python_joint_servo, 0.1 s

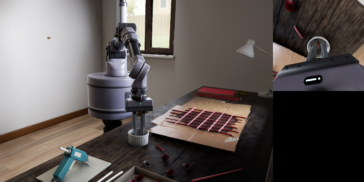R joints 43 66 60 -17 62 -15, 477 -411 811, 1 0 -100, -70 -71 0, 20. Torso joints 124. Camera 990 -1205 1200, -54 81 -22, 83 56 1
arm.servo_j([0.744, 1.155, 1.052, -0.290, 1.086, -0.264])
arm.gripper.move(0.020)
torso.move(0.124)

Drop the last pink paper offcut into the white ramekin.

arm.servo_j([0.724, 1.125, 1.021, -0.289, 1.107, -0.316])
arm.gripper.move(0.026)
